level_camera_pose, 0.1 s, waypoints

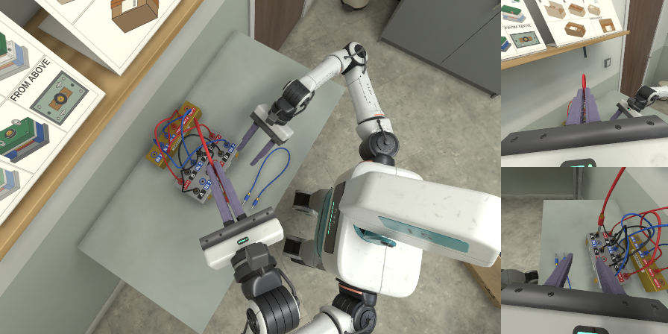R -13 857 240, -52 71 -47, -67 0 74, 56. L -69 503 108, -39 29 87, 91 0 41, 5. Base. Camera 1085, 0 97 22, 100 0 0
R497714310448571453433500574056 L483626277461529587591500541005 B500500500

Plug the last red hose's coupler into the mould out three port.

R496713310448571453433500574056 L482626276461530587591500541000
